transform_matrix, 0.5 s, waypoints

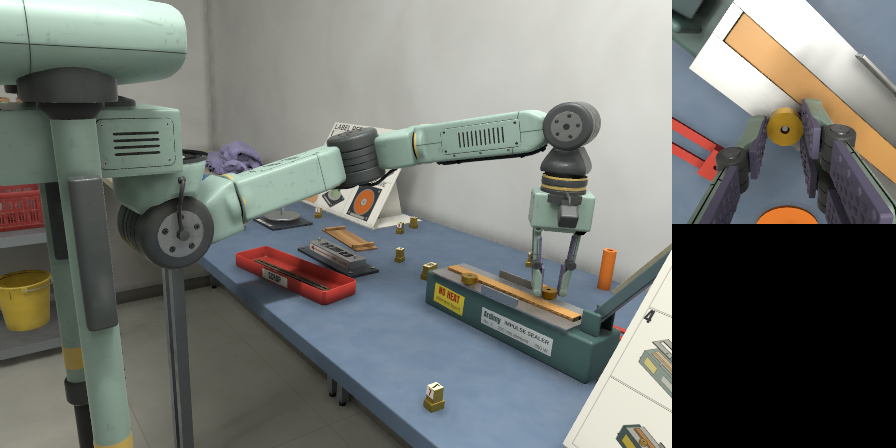R 731 -317 949, 0 0 -100, -64 77 0, 24. Base. Camera 17 -745 1246, 55 79 -27, 82 -56 2
matrix: -0.768 -0.640 0.003 0.731 -0.640 0.768 -0.003 -0.317 0.000 -0.004 -1.000 0.949; gripper: 0.024
base: 0.000 0.000 0.000

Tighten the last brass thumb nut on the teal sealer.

matrix: -0.885 0.466 0.002 0.729 0.466 0.885 -0.005 -0.317 -0.004 -0.003 -1.000 0.948; gripper: 0.016
